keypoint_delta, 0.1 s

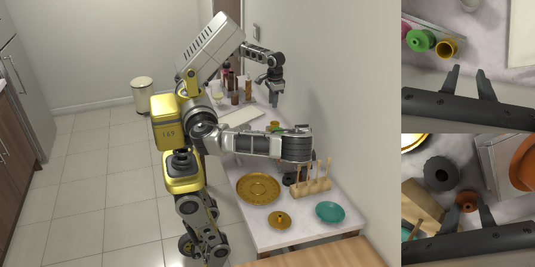R 347 900 943, 14 99 -1, 6 0 100, 34. L 277 752 1272, -1 100 -1, -18 1 98, 33. Base. Camera 923, -5 58 82, 100 8 0

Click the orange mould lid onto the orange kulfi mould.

R500500500502500534498500466 L500500500 B500500500
